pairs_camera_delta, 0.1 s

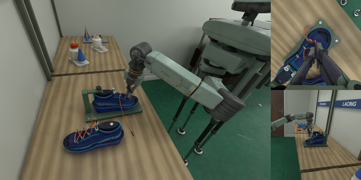R -32 14 691, -22 66 71, 86 47 -17, 2. Base. Camera 577, 10 -77 -64

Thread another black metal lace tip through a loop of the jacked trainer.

position x=-3 y=+0 z=+0 rotation rx=+5.5 ry=-5.7 rz=-3.3 grip=-2 | base forward=+0 left=+0 turn_left=+0.0
